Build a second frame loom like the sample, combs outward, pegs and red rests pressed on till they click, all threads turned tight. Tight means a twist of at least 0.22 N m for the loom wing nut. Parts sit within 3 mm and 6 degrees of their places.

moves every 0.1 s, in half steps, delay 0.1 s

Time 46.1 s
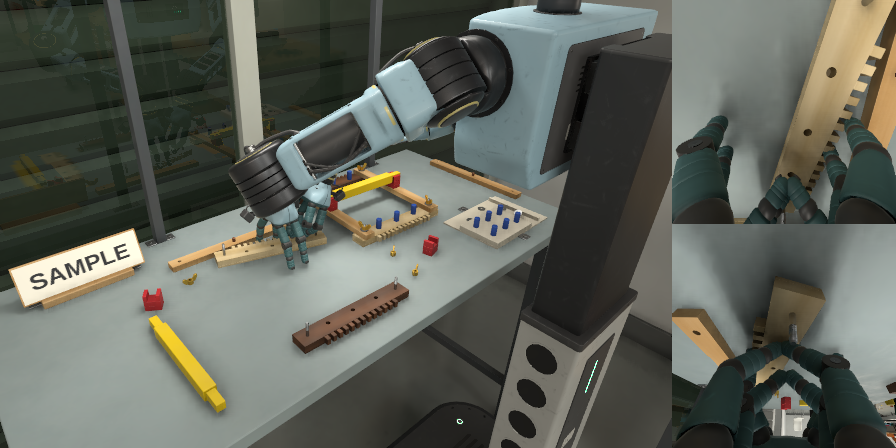C530 R480649499459587471562503421000t517493631i519503630m481508631r481497631e575582519 L471655490501600500439501579112t518569630i519434631m481434631r481553636e476577417

R504530496 L485504511508494483500
R504532496 L483506509510494480500t501486505
Lt501485505
L486506512505492491500
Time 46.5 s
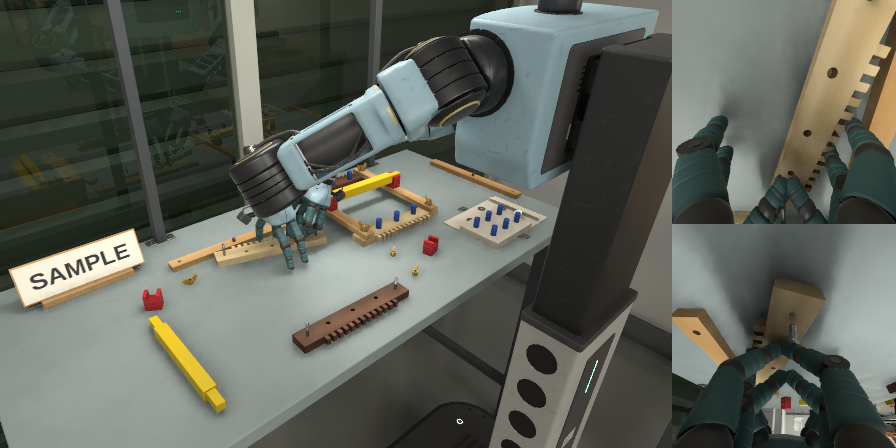C530 R480649499459586471562503421000t517493631i519503629m481508631r481497631e575582518 L471655489507600502439502580112t519569629i519434631m481434631r481553636e476577417

L488504513500492500500t500484506
L489504515498490509500t500483506
L491504513496490513500t500483506
L491504513496492513500t500482506
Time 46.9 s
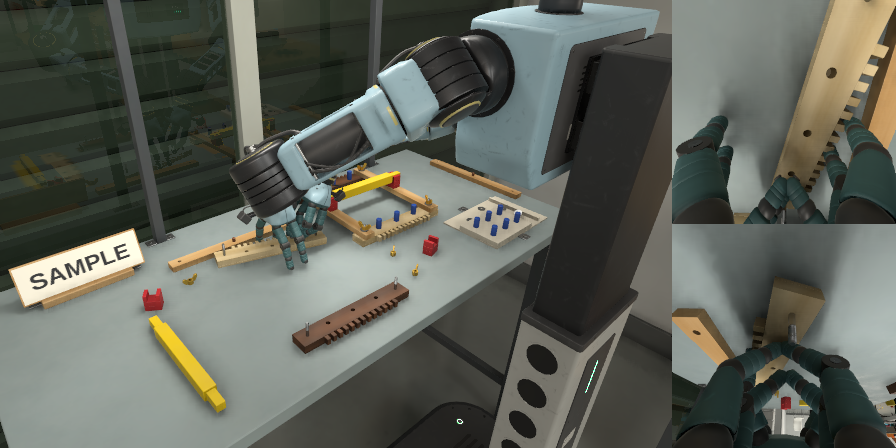C530 R480649499459587471562503421000t517493631i519503629m481508631r481497631e575582518 L471655490502600501439501579112t519569630i519434631m481434631r481553636e476577418

hold
L489504512500494503500
L488504510503494494500t500483505
L486504509505494486500
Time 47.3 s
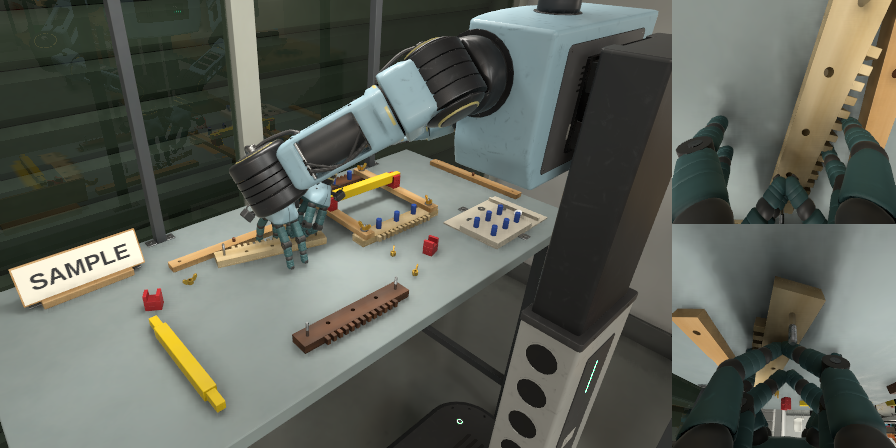C530 R480649499459587471562503421000t517493631i519503629m481508631r481497631e575582518 L471655490500600500438500579112t518567631i519434631m481434631r481551636e476577418

L485504511506494481500t501482505
L492506500506496481500t501490502r500494504
L494504497504498487500t501496501r500472520
L497504494501498496500t500499500r500470521
